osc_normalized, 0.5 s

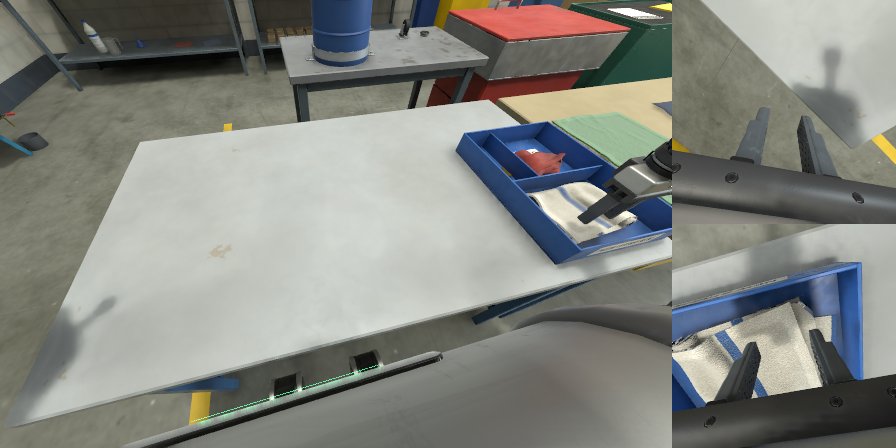R 260 -623 86, 0 -1 -100, 3 100 -1, 52. L 351 454 149, 18 17 -97, -86 -45 -24, 31. Base. Head -14 54. Camera 111 -18 453, 57 -14 -81, -24 -97 0

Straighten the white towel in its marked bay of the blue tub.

[-0.092, 0.026, -0.312, -0.092, 0.000, 0.000, 0.05, 0.000, 0.000, 0.000, 0.000, 0.000, 0.000, 0.44, 0.000, 0.000, 0.000, 0.000, 0.000]
